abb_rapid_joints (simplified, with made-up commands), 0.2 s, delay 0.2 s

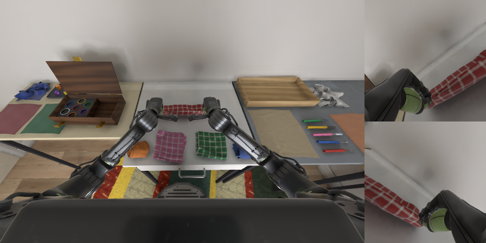R joints 26 29 -45 115 -7 -73 54, 525 -125 857, 39 -1 -92, 92 -1 39, 0, tips 14 40 125, 22 50 126, 4 50 125, -12 46 121, -28 49 110. L joints 22 23 -40 114 -10 -71 48, 526 115 853, 39 0 -92, -92 0 -39, 0, tips 14 -36 125, 20 -49 125, 4 -49 125, -13 -47 122, -27 -49 110. Torso joints 400. Base. Head 0 55. Camera 95 0 1362, 57 0 -82, 0 -100 0
T_ROB_R: MoveAbsJ [26.1,28.8,-45.3,115.2,-7.3,-72.9,53.9], v10, fine, tool0;
T_ROB_R: g_MoveTo 0.0;
T_ROB_R: Set_thumb [14.4,40.0,125.1];
T_ROB_R: Set_index [21.9,50.2,125.6];
T_ROB_R: Set_middle [3.9,49.7,125.3];
T_ROB_R: Set_ring [-12.1,46.4,121.4];
T_ROB_R: Set_little [-28.0,49.1,109.6];
T_ROB_L: MoveAbsJ [22.0,23.5,-40.2,114.1,-9.9,-71.2,47.9], v10, fine, tool0;
T_ROB_L: g_MoveTo 0.0;
T_ROB_L: Set_thumb [13.9,-35.8,124.7];
T_ROB_L: Set_index [19.7,-48.9,125.0];
T_ROB_L: Set_middle [4.3,-48.8,125.4];
T_ROB_L: Set_ring [-12.6,-47.4,121.9];
T_ROB_L: Set_little [-27.2,-49.3,109.5];
Set_torso [400.2];
Set_base [0.0,0.0,0.0];
Set_head [-0.1,55.0];

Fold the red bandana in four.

T_ROB_R: MoveAbsJ [19.5,30.3,-46.7,117.4,-14.0,-69.5,57.4], v150, fine, tool0;
T_ROB_R: Set_thumb [16.5,60.4,117.1];
T_ROB_R: Set_index [20.0,39.8,121.4];
T_ROB_R: Set_middle [4.4,44.6,122.6];
T_ROB_R: Set_little [-27.5,49.9,109.6];
T_ROB_L: MoveAbsJ [15.4,25.0,-41.4,116.6,-16.0,-67.7,51.1], v150, fine, tool0;
T_ROB_L: Set_thumb [16.7,-55.7,117.8];
T_ROB_L: Set_index [19.4,-37.6,121.1];
T_ROB_L: Set_middle [4.9,-44.3,123.1];
T_ROB_L: Set_ring [-12.6,-47.3,121.9];
Set_base [0.0,0.1,0.0];
Set_head [-0.3,55.1];
